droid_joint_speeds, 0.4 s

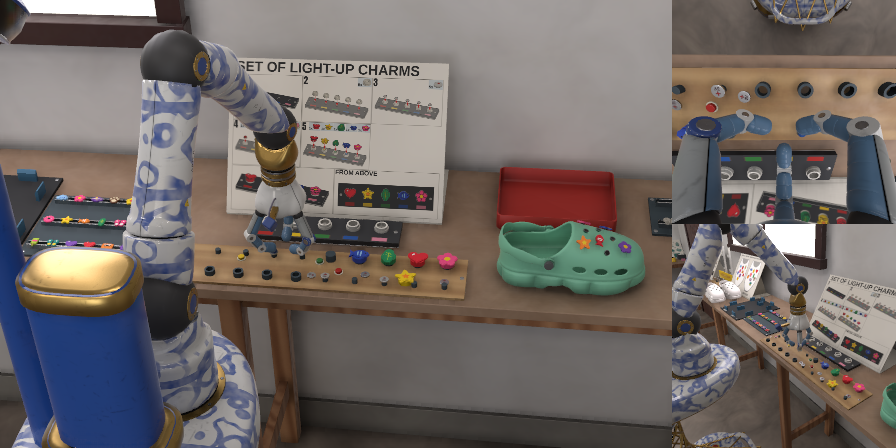R joints 2 24 -14 117 9 40 -82, 447 -94 40, 0 1 -100, 50 87 1, 30, tips 0 -23 132, 20 12 132, -20 11 132. Torso joints 450. Base. Camera -1129 -495 1236, 80 15 -58, 16 -99 -4

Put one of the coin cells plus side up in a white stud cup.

[-0.01, 0.00, -0.03, 0.01, 0.02, -0.01, 0.08, 0.86, 0.000, 0.014, 0.000, -0.010, -0.007, 0.000, 0.010, -0.005, 0.000, 0.000, 0.000, 0.000, 0.000]
